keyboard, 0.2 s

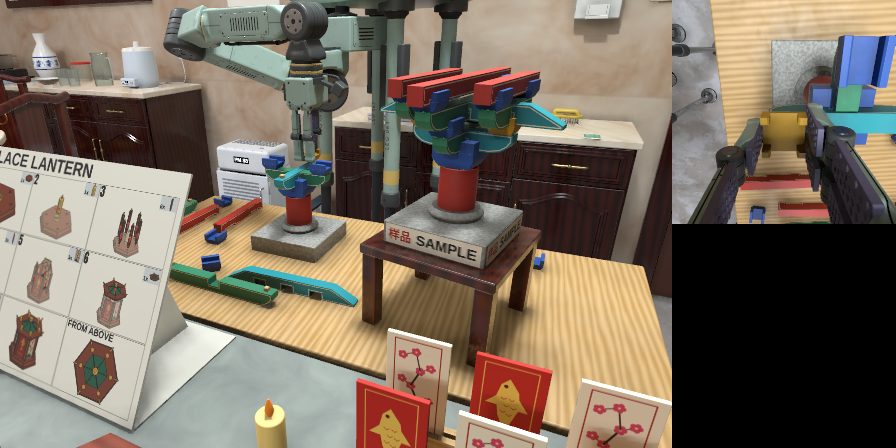R -58 233 943, 0 100 1, -43 1 -90, 33. Base. Camera 421, -1 39 92, 100 2 0

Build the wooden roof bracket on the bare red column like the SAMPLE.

> f4 x9
